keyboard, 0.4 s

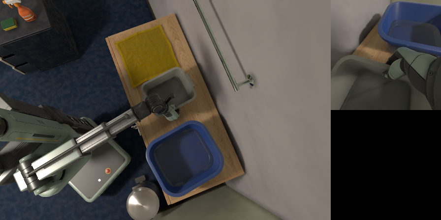R 65 1218 215, 25 83 50, 44 36 -82, 0, tips 14 43 123, 20 54 124, 4 58 124, -12 59 122. Camera 1335, 0 99 16, 100 0 0

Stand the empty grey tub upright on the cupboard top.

> d6 r80 s24 i2 j1
